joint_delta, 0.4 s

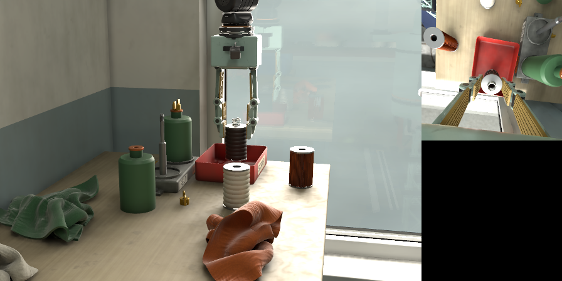R joints -53 51 102 1 28 53, 496 632 109, -1 -1 -100, 1 100 -1, 57. Torso joints 269. Base. Camera -934 375 436, 95 22 -24, 22 -98 0

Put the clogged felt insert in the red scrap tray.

R499516502501478500495 B500500500
